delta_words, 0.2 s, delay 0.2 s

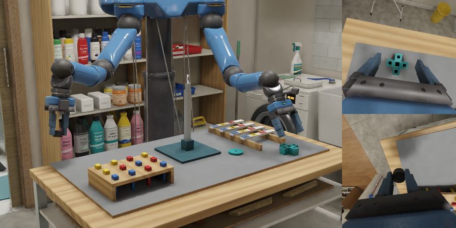R -401 469 1531, -7 97 -25, 82 20 53, 33. L 460 515 1674, 32 82 -47, -83 0 -56, 94. Base. Camera 612, 0 26 97, 100 0 0

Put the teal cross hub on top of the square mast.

R right 0 tipaway 0 close 12 L right 0 B500504494
